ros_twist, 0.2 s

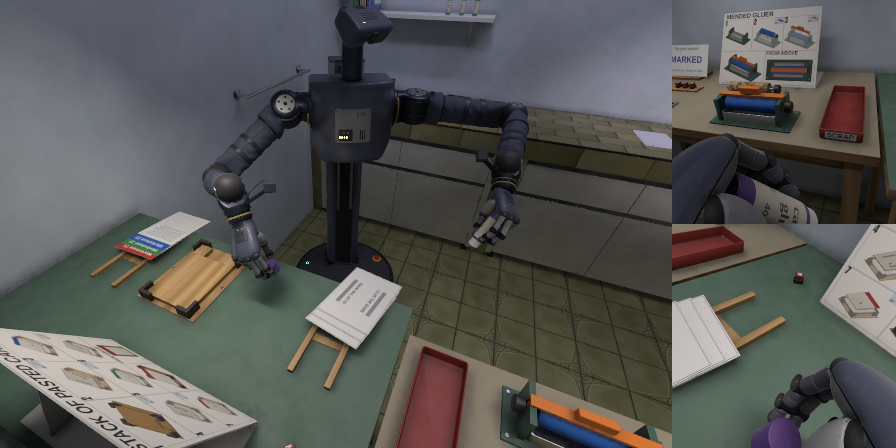R 588 -273 916, -8 39 -92, 99 -6 -11, 24, tips 15 27 124, 25 66 125, 7 66 126, -10 43 56, -22 42 51. L 574 285 967, 20 -53 -82, -98 -10 -17, 23, tips 15 -29 124, 24 -66 125, 6 -67 125, -10 -43 56, -22 -42 51. Base. Camera 1187 -163 1506, -79 8 -61, 10 100 1

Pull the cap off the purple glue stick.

right_twist: {linear: {x: 0.022, y: -0.150, z: -0.061}, angular: {x: -0.64, y: -0.22, z: 0.15}}
right_gripper: {position: 0.010}
right_thumb: {thumb_x: 0.000, thumb_y: 0.000, thumb_z: 0.000}
right_index: {index_x: 0.000, index_y: 0.000, index_z: 0.000}
right_middle: {middle_x: 0.000, middle_y: 0.000, middle_z: 0.000}
right_ring: {ring_x: 0.000, ring_y: 0.000, ring_z: 0.000}
right_little: {little_x: 0.000, little_y: 0.000, little_z: 0.000}
left_twist: {linear: {x: 0.019, y: 0.098, z: -0.027}, angular: {x: 0.63, y: -0.31, z: -0.06}}
left_gripper: {position: 0.008}
left_thumb: {thumb_x: 0.000, thumb_y: 0.000, thumb_z: 0.000}
left_index: {index_x: 0.000, index_y: 0.000, index_z: 0.000}
left_middle: {middle_x: 0.000, middle_y: 0.000, middle_z: 0.000}
left_ring: {ring_x: 0.000, ring_y: 0.000, ring_z: 0.000}
left_little: {little_x: 0.000, little_y: 0.000, little_z: 0.000}
cmd_vel: {linear: {x: 0.000, y: 0.000}, angular: {z: 0.00}}
